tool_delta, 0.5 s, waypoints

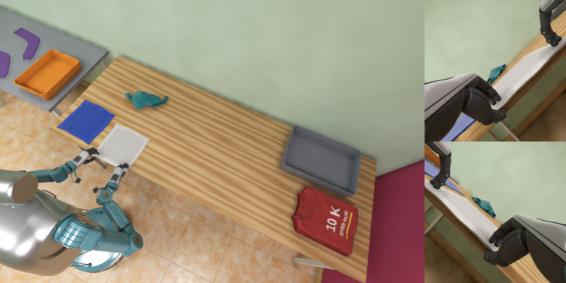R -438 1289 415, 15 84 52, 25 -54 80, 22, tips 15 27 125, 21 63 126, 4 65 125. L -633 1290 504, 28 84 47, -43 54 -72, 22, tips 15 -28 125, 21 -64 126, 4 -66 126. Base. Camera 1296, 7 90 44, 100 -8 0

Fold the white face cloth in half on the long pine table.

R499504501500500500478t500511500i499487499m500490500 L500495501500500500478t500492500i500511499m500512499 B500500500
